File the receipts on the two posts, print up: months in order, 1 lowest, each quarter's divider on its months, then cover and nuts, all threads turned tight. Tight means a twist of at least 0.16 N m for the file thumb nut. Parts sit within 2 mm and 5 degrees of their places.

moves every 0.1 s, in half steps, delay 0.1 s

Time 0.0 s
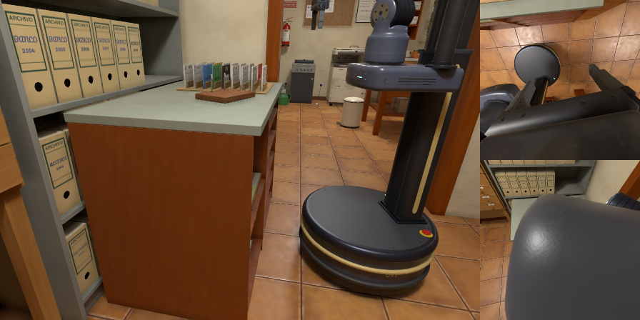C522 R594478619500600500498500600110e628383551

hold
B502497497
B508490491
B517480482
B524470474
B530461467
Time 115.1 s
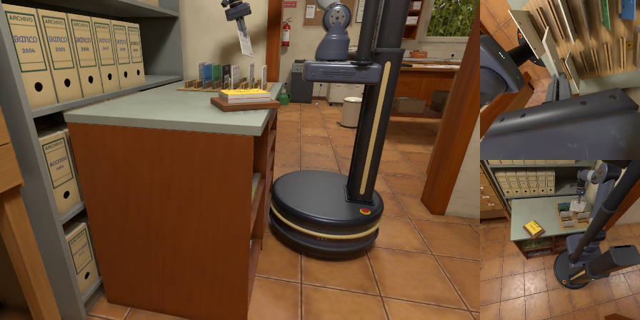C522 R507488603532595496411531532003e562391593

R501506382475520473500
R501512382475520473500
R501520386475518473500
R500530389478518474500
R498538390478518474500
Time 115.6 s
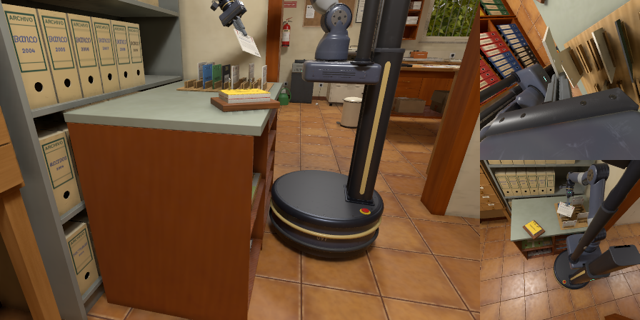C522 R507490571551580470428559536003e550399587

R500544393479518475500
R500546396479518475500
R500548396477516476500
R496548398478516478500
R498548397479518475500
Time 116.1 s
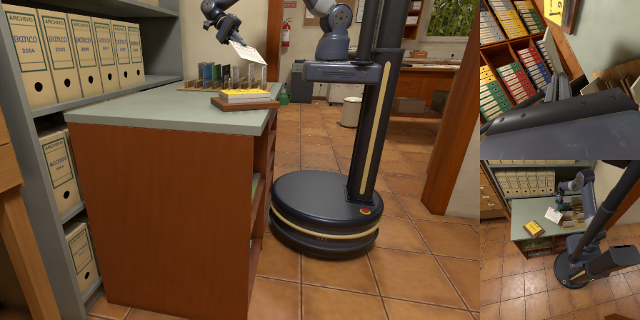C522 R507503539563556446452582530003e533416577

R496546398479518475500
R496548398479518475500
R497546400480518477500
R497546400479518475500
R495540408478518474500
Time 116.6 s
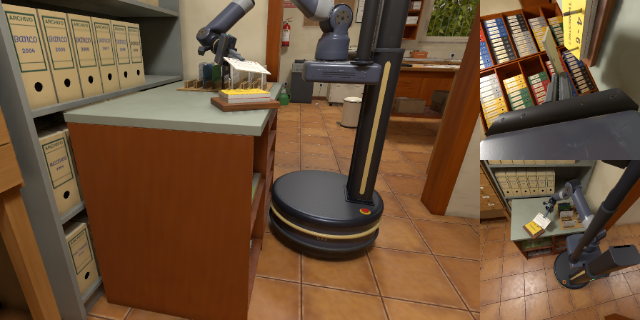C522 R506515511563530428477595519003e524437566

R496536417478520474500
R497526439482516478500
R499518463488512484500
R500510484
R502506496498502497500
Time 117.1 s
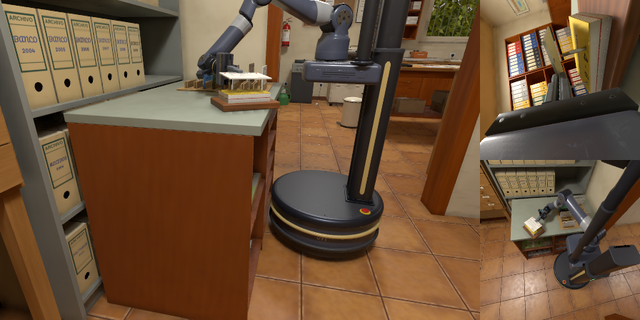C522 R505522494557507418497600506003e521451559

R503502501
hold
hold
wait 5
R502498503
R503502505498502501500
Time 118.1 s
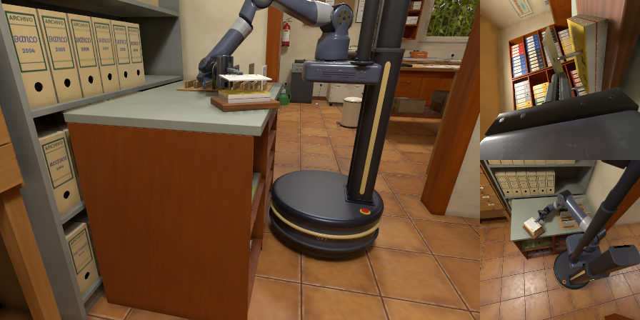C522 R505523494556505417499600505003e521452559

R502504503
R501506502
R501508502
R502508503
R502508503
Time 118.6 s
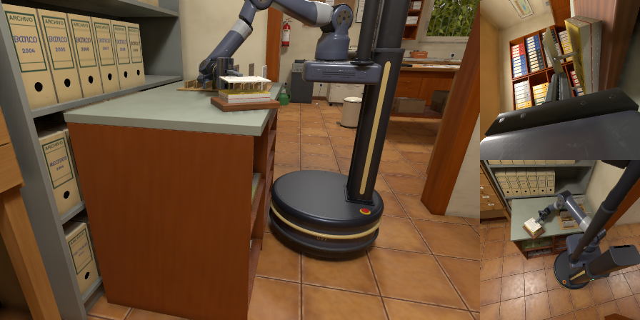C522 R505525494556505417498600504003e520454559

R501502502
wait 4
R501496502
hold
hold
hold
R501504502503500501500
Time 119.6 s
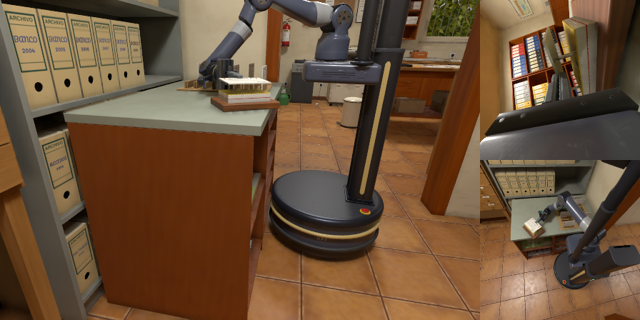C522 R505526494556505417498600505003e520455559

R501510502
R502514503504500502500
R502516503505500501500
R502516503505500501500
R502520503506500503510
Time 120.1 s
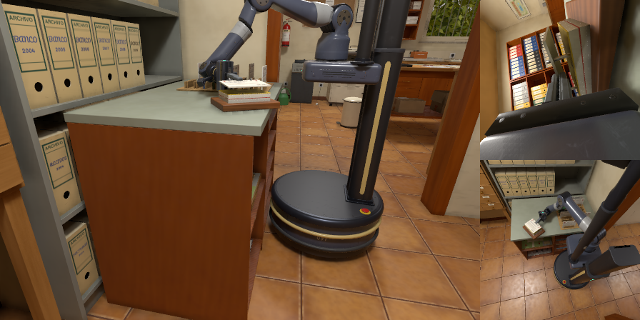C522 R505528494556507417498600507003e520456559

R502522503506500503506
hold
R498508508
R493512516
R485510530
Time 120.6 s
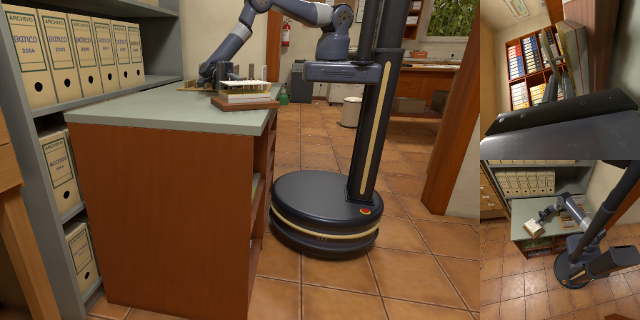C522 R504529494556508417497600508012e520456559

R479508540506500503500
R483494542510494510500
R491488544517488520528
R490482562522482526500
R485476582526480529500
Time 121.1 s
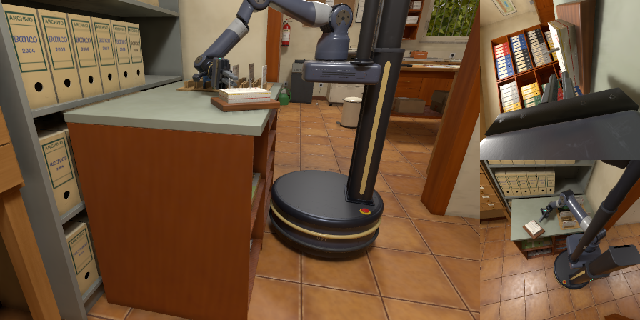C522 R499528508560525424483597519021e519450566

R480472597526480529500
R480470604523480528500
R478468605523480528500
R476468606523480528500
R475468609525480527500
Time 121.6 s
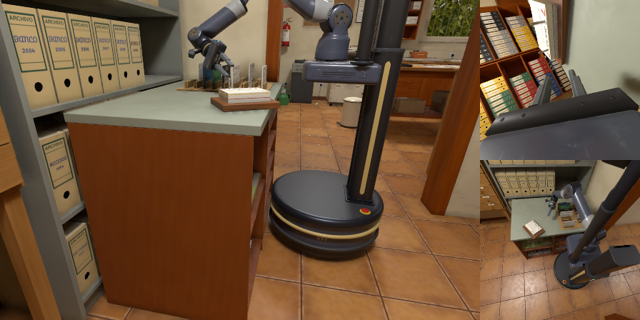C522 R493521533561554442456584532036e522437575

R476468606525480527500
R474468607523478528500
R474470610523478528500
R472476611525480527500
R472482611525480527500
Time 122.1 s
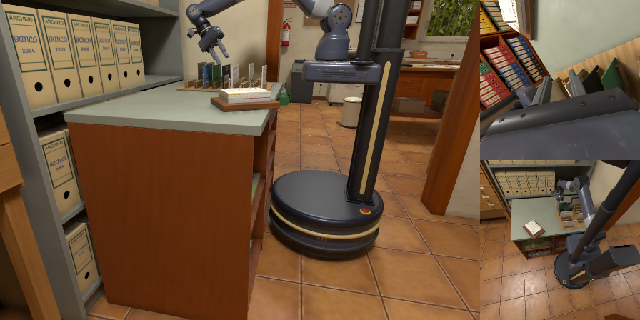C522 R483513566550581471428558538036e528423585

R473490613525480527500
R470498615526478529500
R469504613524478530500
R469508613524478530500
R470510615527480531500
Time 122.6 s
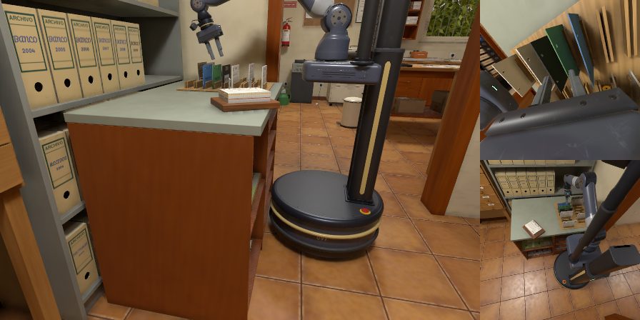C522 R474513597529596498409528531036e533417592

R468508616527480531500
R469506613522480526500
R468504611520484523500
R471504605514490515500
R476504595507494508500
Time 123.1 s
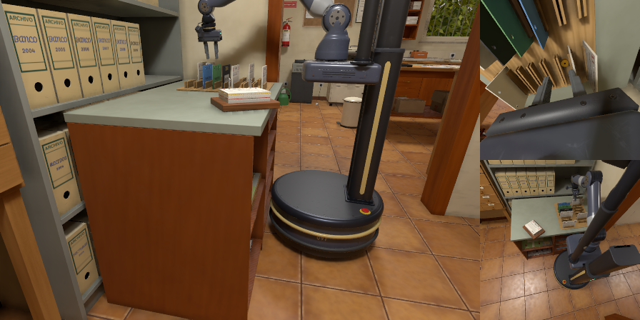C522 R465514627506598519402502520036e535416601

R482504573
R489502548
R495502524
R500502507
R502502499
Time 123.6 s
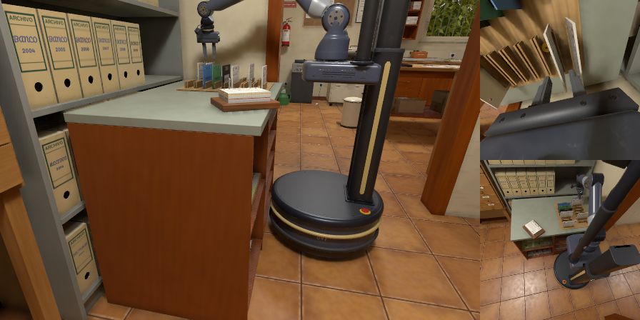C522 R461515639504598520402501518036e533421607

hold
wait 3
R503500498
hold
hold
hold
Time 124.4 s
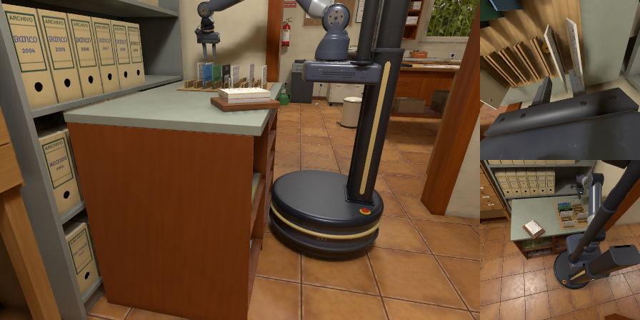C522 R461516639504598521402500518036e533421607

R502514499500500500490
R502530499500500500482
R502532499
R502524499501500502485
R502514499
R503506501
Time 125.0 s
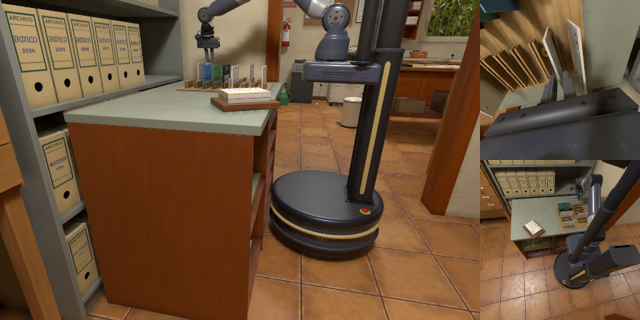C522 R461522638504598521402500518012e531423607

hold
hold
R502498499500500500487
hold
hold
